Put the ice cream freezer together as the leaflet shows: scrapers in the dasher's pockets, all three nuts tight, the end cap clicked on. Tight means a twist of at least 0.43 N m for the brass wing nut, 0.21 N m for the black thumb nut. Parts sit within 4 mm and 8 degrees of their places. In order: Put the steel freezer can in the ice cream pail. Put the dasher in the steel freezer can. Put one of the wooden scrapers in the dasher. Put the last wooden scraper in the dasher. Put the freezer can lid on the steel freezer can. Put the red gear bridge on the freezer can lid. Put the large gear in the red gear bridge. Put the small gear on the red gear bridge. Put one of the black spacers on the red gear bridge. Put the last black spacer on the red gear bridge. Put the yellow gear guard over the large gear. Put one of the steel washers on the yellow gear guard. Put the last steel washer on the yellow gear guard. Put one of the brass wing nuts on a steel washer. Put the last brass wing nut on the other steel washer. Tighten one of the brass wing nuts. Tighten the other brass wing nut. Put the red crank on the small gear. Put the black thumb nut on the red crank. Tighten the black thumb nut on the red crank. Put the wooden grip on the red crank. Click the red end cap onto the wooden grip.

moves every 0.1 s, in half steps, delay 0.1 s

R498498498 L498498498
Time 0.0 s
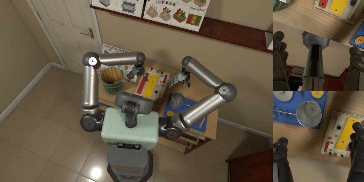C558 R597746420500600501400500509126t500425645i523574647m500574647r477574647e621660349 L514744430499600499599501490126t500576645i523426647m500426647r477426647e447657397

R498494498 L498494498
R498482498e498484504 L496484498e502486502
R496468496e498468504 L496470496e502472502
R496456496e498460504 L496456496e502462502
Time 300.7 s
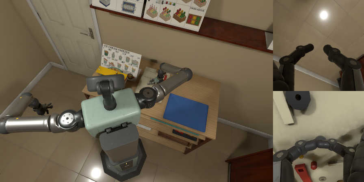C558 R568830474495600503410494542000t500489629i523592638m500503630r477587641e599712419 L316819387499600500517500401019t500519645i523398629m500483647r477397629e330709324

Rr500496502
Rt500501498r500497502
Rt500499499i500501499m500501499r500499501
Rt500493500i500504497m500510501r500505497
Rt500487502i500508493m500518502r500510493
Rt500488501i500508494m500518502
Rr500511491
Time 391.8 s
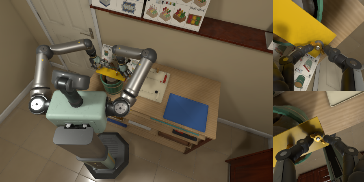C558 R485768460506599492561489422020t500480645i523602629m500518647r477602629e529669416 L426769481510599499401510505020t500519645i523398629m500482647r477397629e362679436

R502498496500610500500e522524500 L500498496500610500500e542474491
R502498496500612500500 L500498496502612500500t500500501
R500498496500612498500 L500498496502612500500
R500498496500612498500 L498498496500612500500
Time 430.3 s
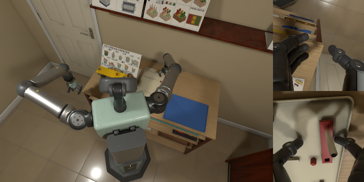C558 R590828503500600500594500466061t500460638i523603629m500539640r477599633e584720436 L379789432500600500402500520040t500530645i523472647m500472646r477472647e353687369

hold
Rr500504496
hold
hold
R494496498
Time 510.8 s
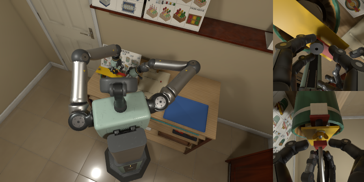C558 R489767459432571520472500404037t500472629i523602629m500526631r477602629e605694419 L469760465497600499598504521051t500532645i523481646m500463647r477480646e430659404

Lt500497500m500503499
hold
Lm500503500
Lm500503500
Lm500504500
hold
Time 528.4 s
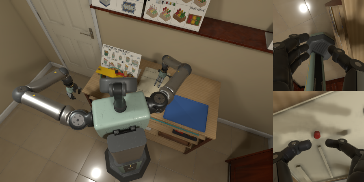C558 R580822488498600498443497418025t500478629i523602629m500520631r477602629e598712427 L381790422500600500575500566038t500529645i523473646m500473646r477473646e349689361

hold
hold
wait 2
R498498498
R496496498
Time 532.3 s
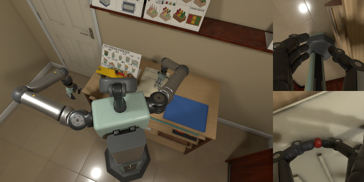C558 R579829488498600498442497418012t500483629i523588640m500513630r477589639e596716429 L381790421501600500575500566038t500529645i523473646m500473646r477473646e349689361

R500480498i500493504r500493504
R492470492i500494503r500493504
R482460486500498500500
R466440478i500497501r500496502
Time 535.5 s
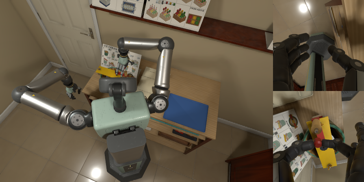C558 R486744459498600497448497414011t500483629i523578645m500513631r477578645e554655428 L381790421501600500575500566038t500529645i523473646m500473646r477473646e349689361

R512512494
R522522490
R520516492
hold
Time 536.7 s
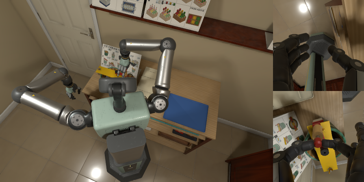C558 R489747458498600497448497414011t500483629i523578645m500513631r477578645e557657428 L381790421501600500575500566038t500529645i523473646m500473646r477473646e349689361

hold
R502500498
R502504498
R502508498
R504510498
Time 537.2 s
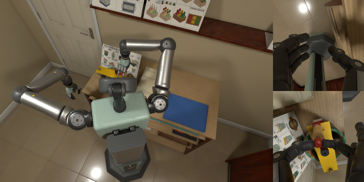C558 R489749458498600497448497414011t500483629i523578645m500513631r477578645e557657429 L381790421501600500575500566038t500529645i523473646m500473646r477473646e349689361

R504510498
R502508498
R502506498
hold
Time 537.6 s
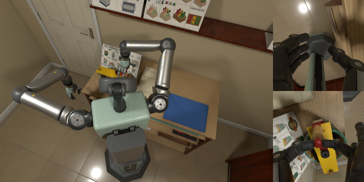C558 R489751458498600497448497414011t500483629i523578645m500512631r477578645e557658430 L381790421501600500575500566038t500529645i523473646m500473646r477473646e349689361

hold
hold
Rt500506497i500503498m500489493r500503498
Rt500510495m500483489
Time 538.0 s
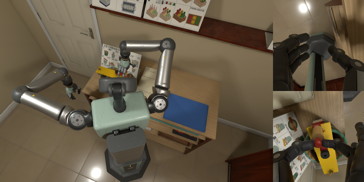C558 R489751458498600497448497414011t500483629i523578645m500512630r477579645e557658430 L381790421501600500575500566038t500529645i523473646m500473646r477473646e349689361

Rt500511494i500502499m500481487r500501499
Rt500512493i500499500m500481488
Rr500498501
Rt500512494i500498501
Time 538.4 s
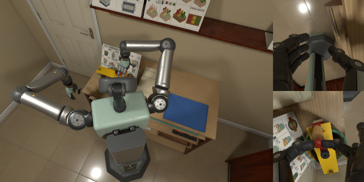C558 R489751458498600497448497414010t500484628i523579644m500511630r477580644e557658430 L381790421501600500575500566038t500529645i523473646m500473646r477473646e349689361

Rr500498501
R504500498
R504504498
R502506498
R502506498
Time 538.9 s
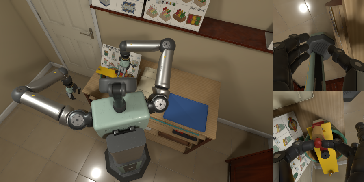C558 R489751458498600497448497414010t500484628i523578645m500512630r477578645e557659430 L381790421501600500575500566038t500529645i523473646m500473646r477473646e349689361

R504504498
R504504496
R504506496
R504508498
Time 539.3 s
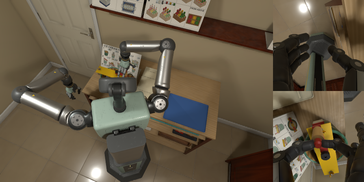C558 R489752458498600497448497414010t500484628i523578645m500512630r477578645e557659430 L381790421501600500575500566038t500529645i523473646m500473646r477473646e349689361

R504510498
R504510498500498498500
R504510498
R504512498500500500500
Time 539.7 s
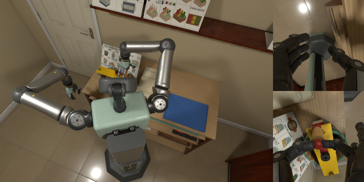C558 R489753458499600498449497414008t500485627i523578645m500511629r477578645e556660431 L381790421501600500575500566038t500529645i523473646m500473646r477473646e349689361

R504512498
R504514498
R504498498
hold
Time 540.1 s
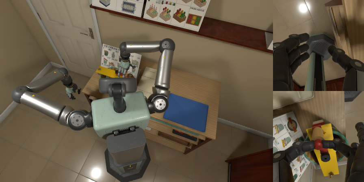C558 R489754458498600498449497414008t500485626i523578645m500511628r477578645e557660431 L381790421501600500575500566038t500529645i523473646m500473646r477473646e349689361

hold
R504502498
hold
hold
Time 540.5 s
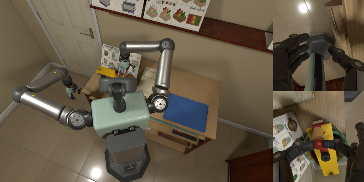C558 R489753458499600498449497414009t500485627i523578645m500511629r477578645e557660431 L381790421501600500575500566038t500529645i523473646m500473646r477473646e349689361

hold
hold
hold
hold
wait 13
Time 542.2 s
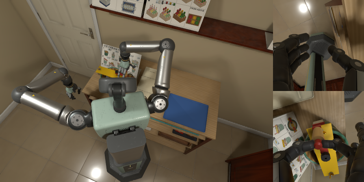C558 R489753458499600498449497414009t500485627i523578645m500511629r477578645e557660431 L381790421501600500575500566038t500529645i523473646m500473646r477473646e349689361

R502498494
R502494494
R502490494
R502488494
R504490494
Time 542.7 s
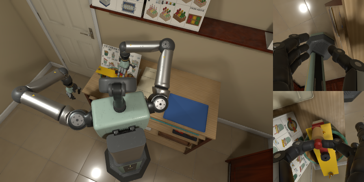C558 R489753458499600497449497414009t500485628i523578645m500512630r477578645e556659430 L380790422501600500575500566038t500529645i523473646m500473646r477473646e349689361

R504492494
hold
hold
hold
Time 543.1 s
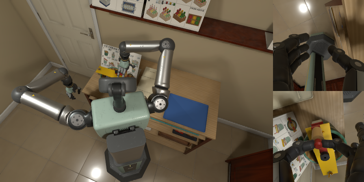C558 R489752457499600497449497414009t500485628i523578645m500512630r477578645e556659430 L380790421501600500575500566038t500529645i523473646m500473646r477473646e349689361

R502498498
R502500498
hold
Rt500508496m500485492
Rt500503499m500494498
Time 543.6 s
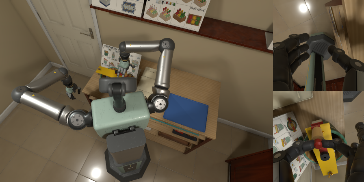C558 R488752457499600497449497414009t500485628i523578645m500512630r477578645e556659430 L381790421501600500575500566038t500529645i523473646m500473646r477473646e349689361

Rt500499500m500499500
Rm500500499
Rt500499499m500500499
Rm500500499
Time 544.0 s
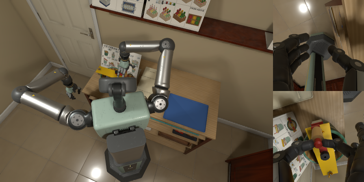C558 R488752457499600497449497414013t500483629i523578645m500514631r477578645e556659430 L381790421501600500575500566038t500529645i523473646m500473646r477473646e349689361

Rt500498499m500502499
Rt500494499i500508496m500507499r500508496
Rt500492500i500514492m500509499r500516491
R502498498t500495500i500514492m500506500r500517490
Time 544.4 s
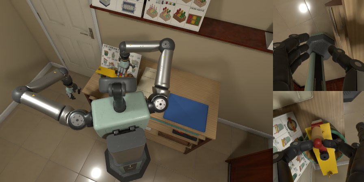C558 R489752457499600497449497414023t500478628i523584642m500519630r477584642e556659430 L381790421501600500575500566038t500529645i523473646m500473646r477473646e349689361

Rt500498501i500513491r500515490
Rt500501501i500512491r500510492
Ri500509493r500507494
Ri500506495
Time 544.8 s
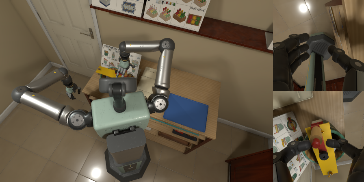C558 R488752457499600497449497414027t500477629i523599632m500521630r477600631e556659430 L381790421501600500575500566038t500529645i523473646m500473646r477473646e349689361

Rr500503498
hold
Ri500501499
hold
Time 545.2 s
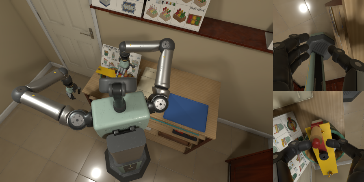C558 R488752457499600497449497414026t500477629i523602629m500521630r477603629e556659430 L381790421501600500575500566038t500529645i523473646m500473646r477473646e349689361

R506496502
R510494504t500502500m500499501
Rt500505500m500496501
Rm500495500
Rt500504500m500495500
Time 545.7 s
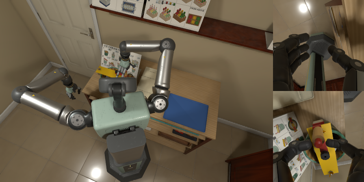C558 R489752458499600497449497414024t500479629i523602629m500521631r477603629e557659430 L381790421501600500575500566038t500529645i523473646m500473646r477473646e349689361

Rt500503500m500495500
Rt500503500m500495500
Rm500495500
Rt500499499m500499499
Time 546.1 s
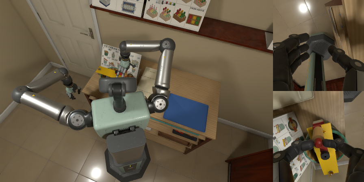C558 R489752458499600497449497414013t500483630i523602629m500514631r477603629e557659430 L381790421501600500575500566038t500529645i523473646m500473646r477473646e349689361

Rt500501498i500499501m500495497r500499501
Rt500504496i500496504m500491494r500496503
Rt500507496i500494505m500488494r500493506
Ri500494505m500490494r500493505
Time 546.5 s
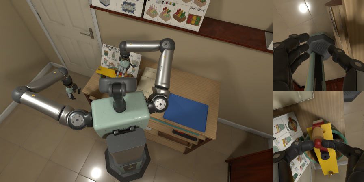C558 R489752458499600497449497414011t500483628i523600632m500512629r477599632e557659430 L381790421501600500575500566038t500529645i523473646m500473646r477473646e349689361

Rt500508497i500494505m500490495r500494505
Ri500494505m500490495r500494505
Ri500493505r500493504
Ri500494504m500489495r500494504
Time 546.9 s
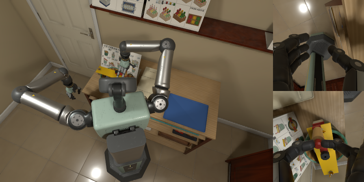C558 R489752458499600497449497414010t500484628i523593638m500512630r477591638e557659430 L381790421501600500575500566038t500529645i523473646m500473646r477473646e349689361

R502496496r500495503
R500494494i500495503m500489494r500493504
R498492492i500495503r500495503
R498492492
